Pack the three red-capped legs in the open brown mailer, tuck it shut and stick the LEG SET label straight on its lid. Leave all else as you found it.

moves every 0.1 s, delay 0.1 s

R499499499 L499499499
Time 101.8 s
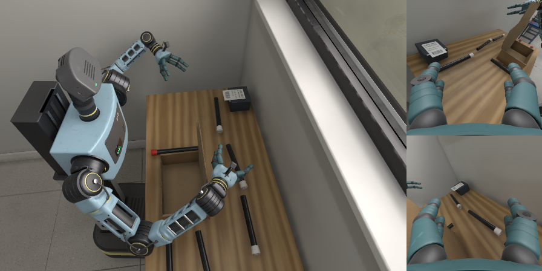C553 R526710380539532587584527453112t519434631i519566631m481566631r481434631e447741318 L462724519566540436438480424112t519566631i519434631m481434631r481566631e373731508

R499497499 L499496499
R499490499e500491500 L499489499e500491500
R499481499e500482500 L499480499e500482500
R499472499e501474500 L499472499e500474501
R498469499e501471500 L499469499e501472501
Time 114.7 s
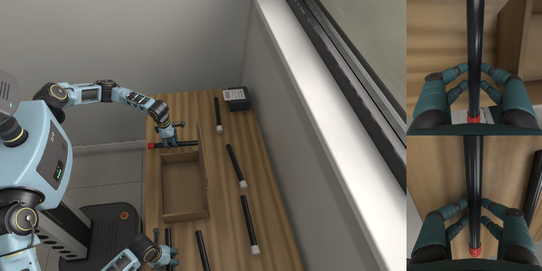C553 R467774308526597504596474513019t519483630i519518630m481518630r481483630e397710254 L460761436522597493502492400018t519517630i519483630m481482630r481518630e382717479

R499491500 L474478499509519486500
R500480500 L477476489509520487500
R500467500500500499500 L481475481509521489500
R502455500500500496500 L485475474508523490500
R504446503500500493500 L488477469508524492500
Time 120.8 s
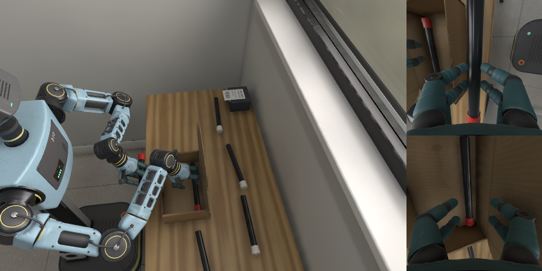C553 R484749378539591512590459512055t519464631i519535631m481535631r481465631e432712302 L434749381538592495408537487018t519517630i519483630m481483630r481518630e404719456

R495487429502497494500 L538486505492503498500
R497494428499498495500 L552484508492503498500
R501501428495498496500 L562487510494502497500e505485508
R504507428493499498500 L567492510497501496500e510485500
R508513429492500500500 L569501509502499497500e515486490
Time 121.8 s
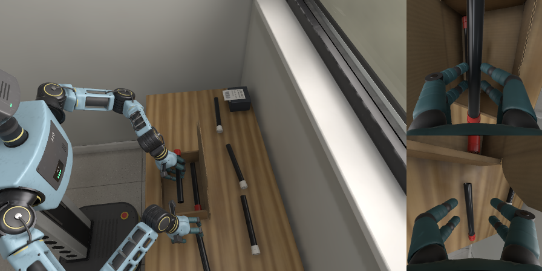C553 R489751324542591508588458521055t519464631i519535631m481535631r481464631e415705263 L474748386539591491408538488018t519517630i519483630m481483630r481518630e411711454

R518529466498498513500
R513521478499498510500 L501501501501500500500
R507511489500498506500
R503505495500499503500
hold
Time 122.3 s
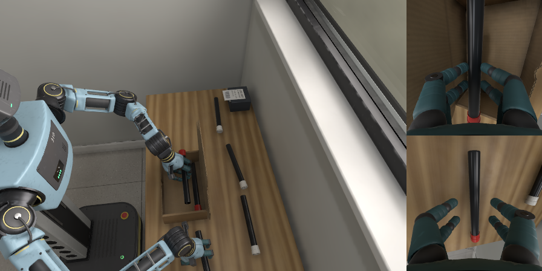C553 R496762311526596507593473524055t519464631i519535631m481535631r481464631e417706265 L478749386538592495408537488018t519517630i519483630m481483630r481518630e413710451

hold
hold
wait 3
R498498502
hold
hold
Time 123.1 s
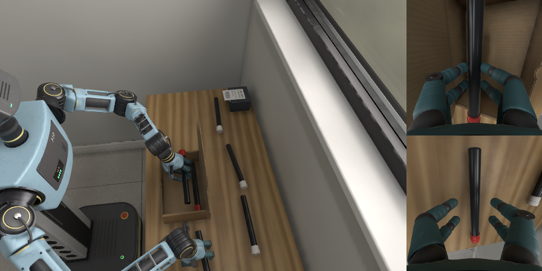C553 R496763310525596507593474525055t519464631i519535631m481535631r481464631e417706266 L478749386538592495408537488018t519517630i519483630m481483630r481518630e413710450

R499499501
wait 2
R502509501t500512500i500488500m500488500r500512500 L491498501498500505500
R504519501 L484498501496500510500i500515494m500517493r500481492
R506527502t500512500i500488500m500488500r500512500 L483506501495500512500
R506528502t500510500i500489500m500489500r500512500 L489517500495500511500
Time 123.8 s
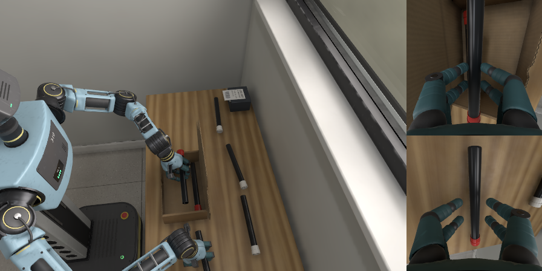C553 R497766310525597507593474525036t519475631i519526631m481526631r481473631e418707267 L476749386533594493406532487018t519517630i519483630m481483630r481518630e412710451

R505523502t500503499i500495499m500495499r500505499 L497532498
R503516502t500503500i500496500m500497500r500503500 L505542496
R502509501t500502500i500496499m500496499r500503499 L509547495
R500505501t500507498i500489497m500489497r500511497 L510546495
Rt500511496i500483494m500483494r500517494 L508537496
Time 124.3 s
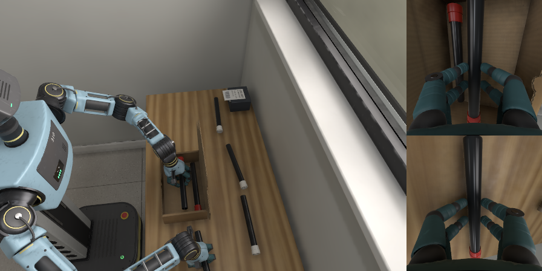C553 R499774311525596507593474525020t519482631i519518630m481518630r481482630e419710270 L476765385525596489404523486018t519517630i519483630m481483630r481518630e411716447

R499502500t500512495i500483493m500482493r500518493 L506528497
R500502500t500511496i500483493 L504517499
Rr500516494 L502510500
hold
hold
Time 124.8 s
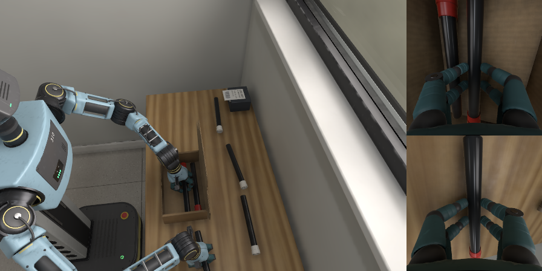C553 R499774311526596507593473525018t519483630i519517630m481518630r481483630e419710270 L478772384525596489404524486018t519517630i519483630m481483630r481518630e410718444

R499499500 L500500500
R499495500
R499485500
R499473501500501500500
R496460503500503497500e499492493
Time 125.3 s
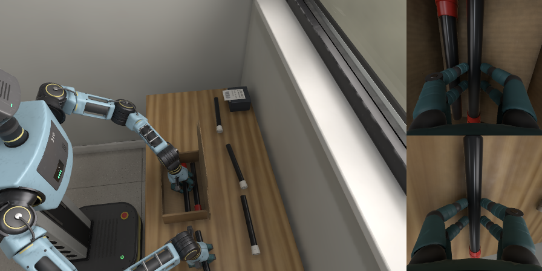C553 R500772311525597507593474525018t519483630i519517630m481517630r481483630e419709270 L478773384525596489404524486018t519517630i519483630m481483630r481518630e410718444

R492452506499505496500
R487449509499507498500
R485449511500508501500
R486458510500508504500
R489469509500506505500
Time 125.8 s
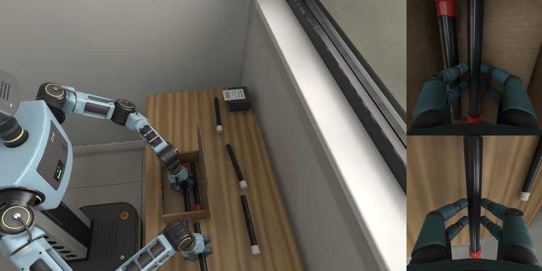C553 R496752314527596504595472516018t519483630i519517630m481517630r481483630e419704266 L478773384525596489404524486018t519517630i519483630m481483630r481518630e410718444

R493482506
R496491503500501503500
hold
R498498501
hold
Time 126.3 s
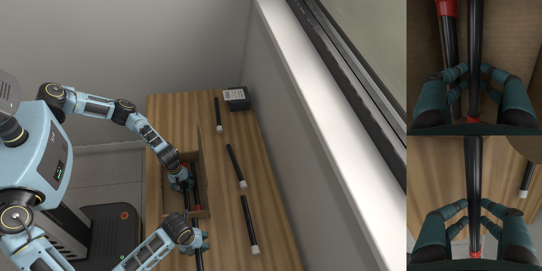C553 R494748315524597504596476514018t519483630i519517630m481517630r481483630e420703267 L478773384525596489404524486018t519517630i519483630m481483630r481518630e410718444

hold
Lt500496499i500508498m500509497r500490497
L499497501t500501500i500501500m500501500r500501500
R499498502500500499500 L498491501t500502500i500498500m500498500r500502500e504494502
R498498506500500498500 L497481501t500504500i500496500m500496500r500504500
R494496517500500494500 L495467502t500504500i500496500m500496500r500503500
R490493530501500490500 L494453503i500496500
